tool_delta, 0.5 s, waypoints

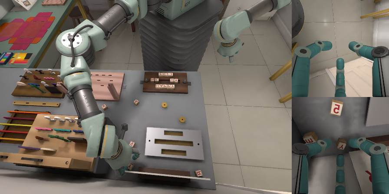R -113 582 45, 11 99 -12, 76 -16 -63, 39, tips 0 -28 146, 24 13 147, -23 13 147. L 404 543 534, 50 83 24, 75 -56 36, 39, tips 0 27 147, 24 -13 147, -23 -14 147. Base. Camera 640, -6 87 49, 100 7 0

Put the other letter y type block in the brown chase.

R489502516500499499501t500500500i500500500m500500500 L501500500500500500499t500500500i500500500m500500500 B500500500
